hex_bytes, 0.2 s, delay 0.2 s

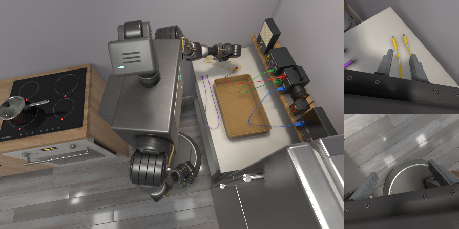R -68 1348 84, -31 88 -36, -95 -24 22, 110. L 243 1092 983, -46 74 49, 68 -6 73, 36. Base. Camera 1968, -8 90 42, 100 9 0

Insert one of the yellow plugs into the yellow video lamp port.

8008008008008008000008097F88118158047F1AD3800800800
